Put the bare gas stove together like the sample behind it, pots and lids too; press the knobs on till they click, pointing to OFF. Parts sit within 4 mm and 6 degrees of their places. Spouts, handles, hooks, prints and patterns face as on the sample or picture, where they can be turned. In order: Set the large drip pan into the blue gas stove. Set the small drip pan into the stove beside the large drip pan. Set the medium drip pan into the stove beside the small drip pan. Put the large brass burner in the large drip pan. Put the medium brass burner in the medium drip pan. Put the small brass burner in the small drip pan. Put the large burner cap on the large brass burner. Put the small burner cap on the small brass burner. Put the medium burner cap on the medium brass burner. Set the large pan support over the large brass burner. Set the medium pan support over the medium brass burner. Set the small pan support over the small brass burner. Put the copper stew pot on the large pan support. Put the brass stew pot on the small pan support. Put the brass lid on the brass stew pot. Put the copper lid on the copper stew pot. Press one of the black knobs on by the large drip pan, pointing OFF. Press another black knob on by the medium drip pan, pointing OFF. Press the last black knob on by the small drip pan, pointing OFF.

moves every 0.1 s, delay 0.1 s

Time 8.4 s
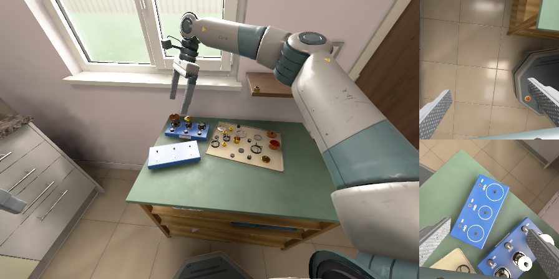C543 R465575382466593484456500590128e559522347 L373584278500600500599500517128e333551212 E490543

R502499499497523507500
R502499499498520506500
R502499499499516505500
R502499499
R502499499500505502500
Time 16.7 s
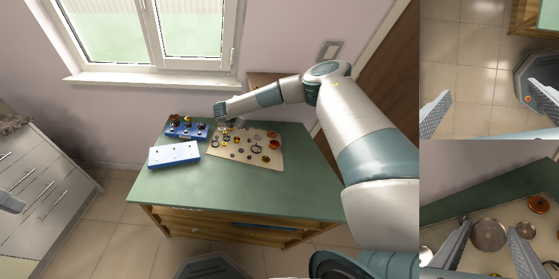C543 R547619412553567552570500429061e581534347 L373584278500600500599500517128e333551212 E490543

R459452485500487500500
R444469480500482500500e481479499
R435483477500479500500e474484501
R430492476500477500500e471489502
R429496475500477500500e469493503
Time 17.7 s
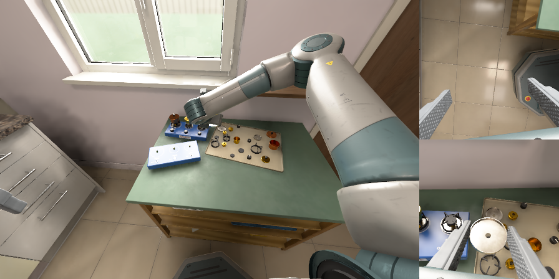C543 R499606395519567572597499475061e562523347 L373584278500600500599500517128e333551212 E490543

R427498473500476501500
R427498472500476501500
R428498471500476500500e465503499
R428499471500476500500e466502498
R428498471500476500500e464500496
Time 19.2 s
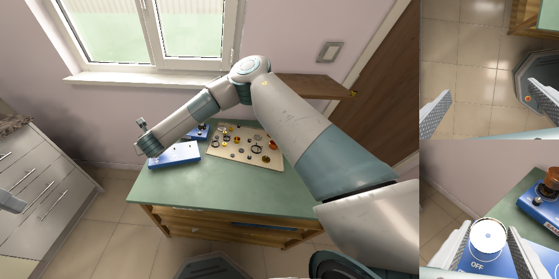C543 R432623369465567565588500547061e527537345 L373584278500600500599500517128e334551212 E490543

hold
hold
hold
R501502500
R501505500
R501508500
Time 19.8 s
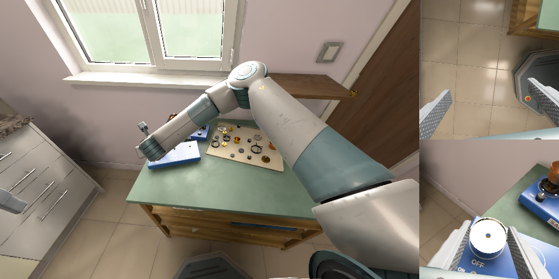C543 R432625369465567565588500547061e527538345 L373584278500600500599500517128e334551212 E490543

R501510499
R501511499
R501512499
R501510499
R501509499
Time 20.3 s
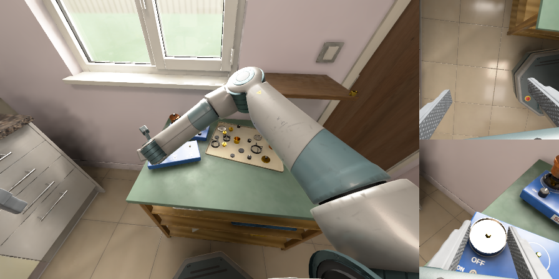C543 R432630369465567565588500547061e527542346 L373584278500600500599500517128e334551212 E490543

R501506499
hold
hold
hold
R501502499499500500510
R501502499499500500509
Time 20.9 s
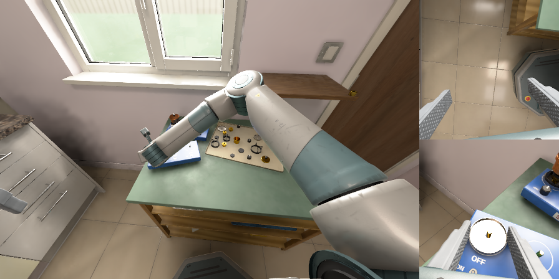C543 R432631370465567566588500547061e527544346 L373584278500600500599500517128e333551212 E490543

hold
hold
R502496499e499493499
R503485500
R515475501500502500500
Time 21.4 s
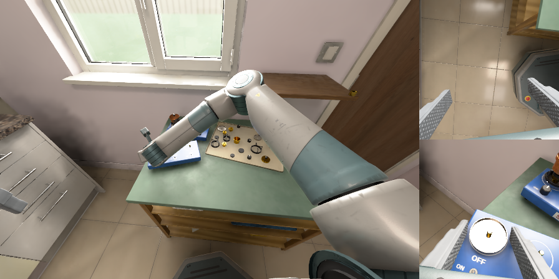C543 R432630369465567565588500547070e527542346 L373584278500600500599500517128e334551212 E490543

R534469503500505500500
R555474504500508500500e537477506
R570485506500510500500e547484508
R577495507500512500500e548489507
R579501508500512500500e552497507
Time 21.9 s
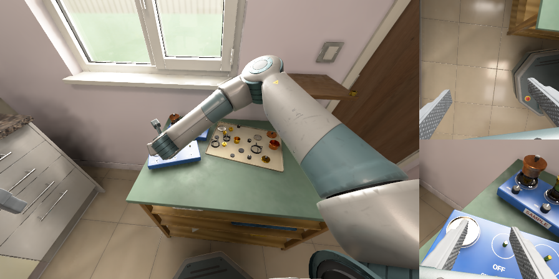C543 R451622371471567568592500539070e541535348 L373584278500600500599500517128e333551212 E490543

R580503508500513500500e551499505
R581503508500513500500e553500503
R581504507500513500500e554500501
R581504507500513499500e554501499
R581504506500513499500e556502497
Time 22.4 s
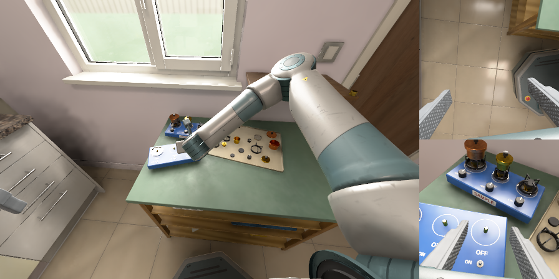C543 R481623375483567572597501523070e562534349 L373584278500600500599500517128e333551212 E490543

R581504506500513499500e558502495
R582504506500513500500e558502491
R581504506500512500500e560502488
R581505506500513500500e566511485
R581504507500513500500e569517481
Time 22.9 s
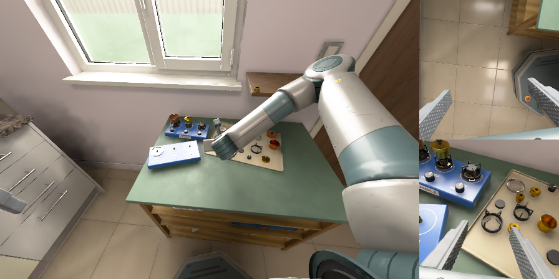C543 R512625378495567574600500507070e586535346 L373584278500600500599500517128e333551212 E490543

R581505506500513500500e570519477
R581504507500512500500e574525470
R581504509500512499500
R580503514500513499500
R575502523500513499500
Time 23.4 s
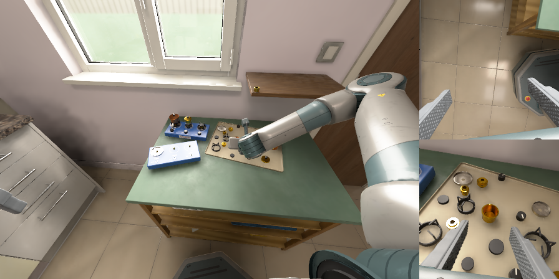C543 R543627381507567573600500490070e613543335 L373584278500600500599500517128e333551212 E490543

R569500534501512500500e546513468
R561499545501511500500
R554498554501510500500
R545500553500509500500
R534505544500507500500e503501498
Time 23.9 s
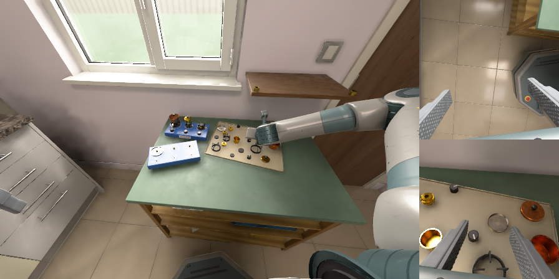C543 R566627398518567572597500475070e627546326 L373583278500600500599500517128e333551212 E490543

R522507530
hold
R505502507
hold
hold
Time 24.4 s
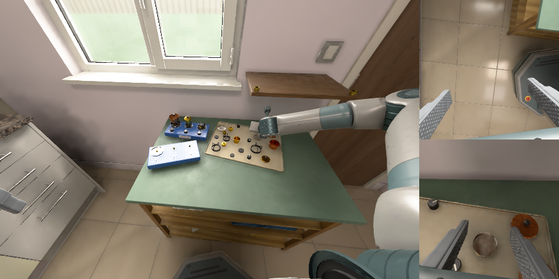C543 R572629406521567571596500472070e627546326 L373583278500600500599500517128e333551212 E490543

hold
hold
hold
R500499499
R499499499
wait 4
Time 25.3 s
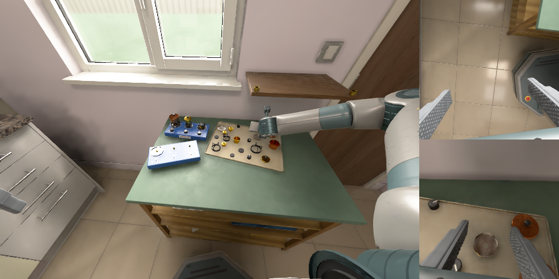C543 R571629406521567571596500472070e626546326 L373583278500600500599500517128e333551212 E490543

R500509497500500500485
R499518496
R499525495
R499525497e493514506
R500518498e494509505
hold
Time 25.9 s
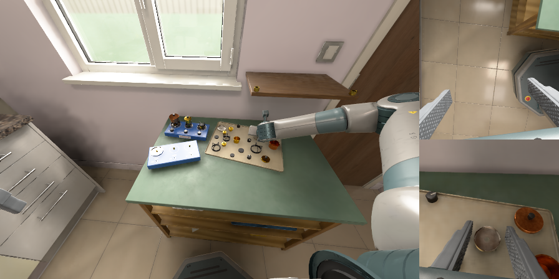C543 R571636405521567571596500472055e625551327 L373583278500600500599500517128e333551212 E490543

hold
hold
hold
R500499499500500500460
R500499499500500500460
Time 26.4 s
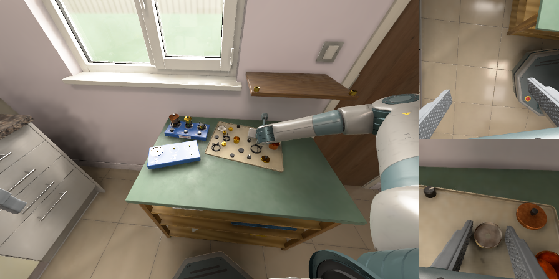C543 R571638405521567571596500472051e625551328 L373583278500600500599500517128e333551212 E490543

R500499499500500500460
R500499499500500500490
R500498499500500500490
R499489499500500500490
R495479498501499500500
R479472494501497500500e495485504
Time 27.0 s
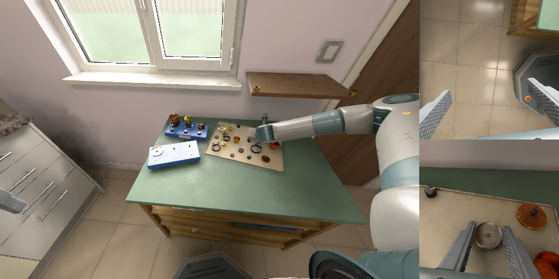C543 R570636405521567571596500472045e625550327 L373583278500600500599500517128e333551212 E490543

R460471489500494500500e485486511
R442477485500491500500e474488519
R433484483500489500500e467493523
R428490482500488500500e460494526
R427493481500488500500e458498526
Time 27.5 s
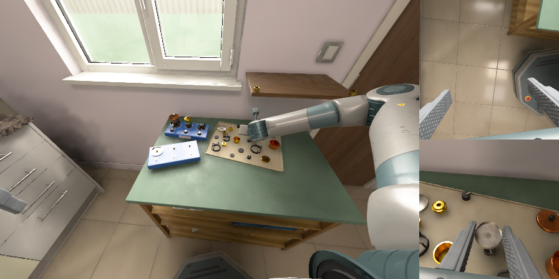C543 R550628400513567573598500483045e616546333 L373584278500600500599500517128e333551212 E490543

R426495480500488500500e455498526
R426495480500488500500e451501525
R425494480500488501500e451499523
R426494480500488501500e449499521
R426494480500488501500e447499520
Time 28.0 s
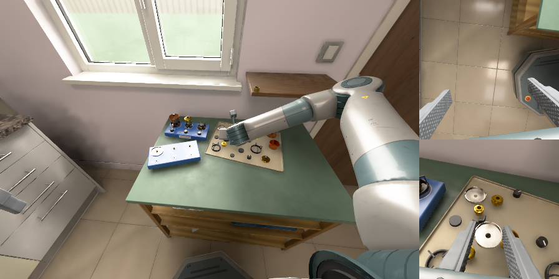C543 R521626393501567574600500498045e598545343 L373583278500600500599500517128e333551212 E490543

R426494480500488500500e445500518
R426494480500488500500e444500516
R427495480500488500500e443502513
R427494480500488501500e443500510
R426493479500488501500e443499508
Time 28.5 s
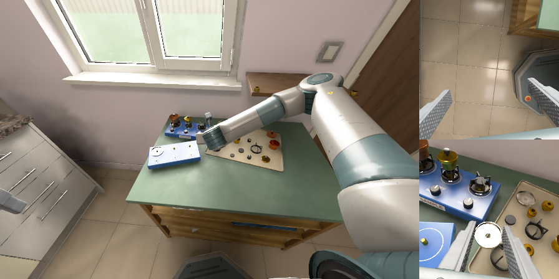C543 R492624385490567573599499514045e576545349 L373583278500600500599500517128e333551212 E490543

R427494479500488501500e444500506
R426494479500488501500e444500504
R427495479500488500500e445501502
R430497480500488500500e448503500
R442502483500490500500e454506498
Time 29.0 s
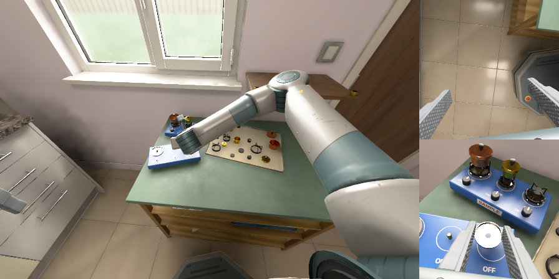C543 R464623378479567571596500529045e554545351 L373584278500600500599500517128e333551212 E490543

R457506487500492501500
R475506492
hold
hold
hold
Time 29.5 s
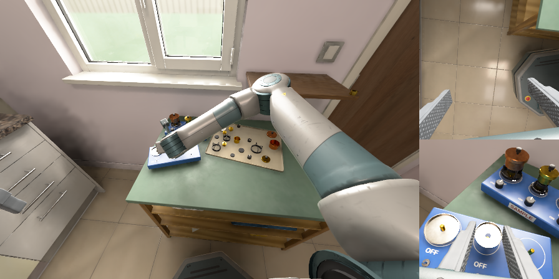C543 R453624374473567569593500536045e546547350 L373583278500600500599500517128e333550212 E490543

hold
R501502499
R501506499
R501511499
R501514499
R501514498
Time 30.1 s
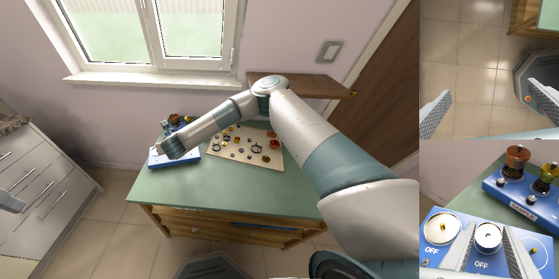C543 R453627374473567569593500536045e546549350 L373583278500600500599500517128e333550212 E490543

R501512498
hold
R501503499
hold
hold
